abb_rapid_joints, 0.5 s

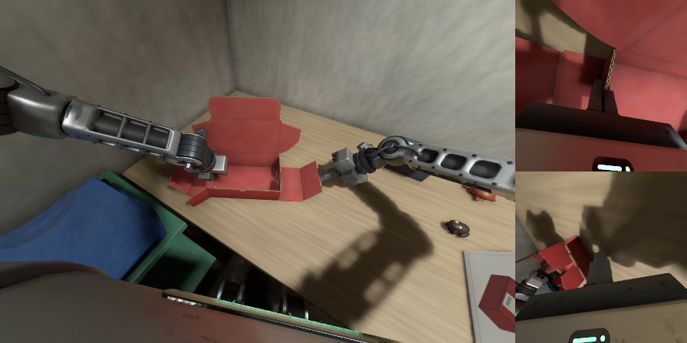R joints 73 46 -100 84 -59 43 -158, 481 -132 20, 6 65 -76, -8 -76 -65, 0. L joints 91 48 -124 116 -133 58 -87, 438 216 18, 39 5 -92, 12 -99 0, 2. Torso joints 413. Base. Head 10 52. Camera 113 13 480, 61 11 -79, 18 -98 0
T_ROB_R: MoveAbsJ [72.7,46.1,-100.4,84.0,-59.1,42.8,-158.5], vmax, fine, tool0;
T_ROB_R: g_MoveTo 0.0;
T_ROB_L: MoveAbsJ [90.8,48.3,-124.4,115.6,-132.8,57.7,-87.4], vmax, fine, tool0;
T_ROB_L: g_MoveTo 2.3;
Set_torso [413.5];
Set_base [0.0,0.0,0.0];
Set_head [10.3,51.9];

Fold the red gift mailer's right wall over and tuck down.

T_ROB_R: MoveAbsJ [71.6,41.0,-97.1,81.7,-57.0,46.0,-164.0], vmax, fine, tool0;
T_ROB_R: g_MoveTo 0.1;
T_ROB_L: MoveAbsJ [90.3,47.6,-124.7,113.9,-131.3,56.5,-88.8], vmax, fine, tool0;
T_ROB_L: g_MoveTo 3.0;
